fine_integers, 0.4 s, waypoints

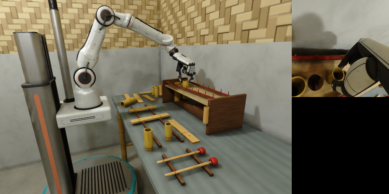R 716 -33 203, 0 1 -100, 77 -64 0, 22, tips 21 37 176, 21 96 178, 9 64 89, -15 61 79, -32 60 72. Base. Camera 111 -1031 434, 28 91 -29, 95 -31 -4
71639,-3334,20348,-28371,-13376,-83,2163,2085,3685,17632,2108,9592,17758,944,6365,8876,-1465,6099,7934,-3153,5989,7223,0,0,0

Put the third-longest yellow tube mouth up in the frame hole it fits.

71648,-3261,17154,-28450,-13393,3,712,2262,6079,17028,2520,7321,17170,943,6405,8965,-1497,6143,7891,-3095,5984,7238,10,-18,0
